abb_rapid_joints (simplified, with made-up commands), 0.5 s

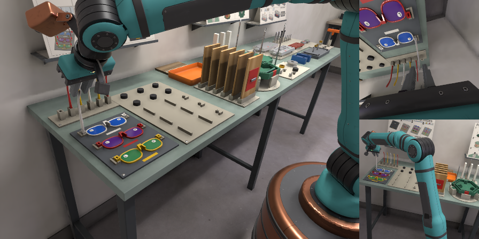R joints -13 19 85 -36 57 69, 927 93 908, 45 -39 -80, 65 76 0, 19. Camera 669 658 1173, 0 -86 -51, -100 -4 6
MoveAbsJ [-13.3,19.3,85.3,-35.5,56.9,68.9], v10, fine, tool0;
g_MoveTo 18.5;

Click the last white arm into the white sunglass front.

MoveAbsJ [-5.4,18.1,84.2,-33.0,54.0,60.2], v300, fine, tool0;
